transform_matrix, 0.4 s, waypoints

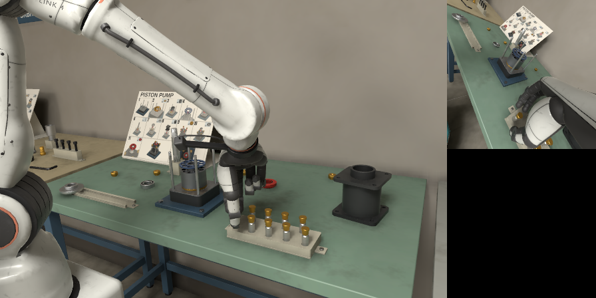R 433 -220 65, 1 0 -100, 87 49 0, 47, tips 21 30 177, 34 98 178, 9 99 178, -14 57 94, -30 55 85. Base. Camera -209 -585 432, 82 49 -28, 50 -86 -5
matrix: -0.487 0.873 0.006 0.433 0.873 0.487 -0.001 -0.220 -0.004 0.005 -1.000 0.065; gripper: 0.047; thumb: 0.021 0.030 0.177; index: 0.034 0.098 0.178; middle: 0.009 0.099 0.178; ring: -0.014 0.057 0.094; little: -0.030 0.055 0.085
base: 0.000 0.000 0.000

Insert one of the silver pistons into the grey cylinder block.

matrix: -0.478 0.879 0.012 0.433 0.879 0.478 -0.001 -0.220 -0.007 0.010 -1.000 0.065; gripper: 0.024; thumb: 0.021 0.043 0.175; index: 0.033 0.087 0.177; middle: 0.009 0.088 0.177; ring: -0.014 0.057 0.093; little: -0.030 0.055 0.084
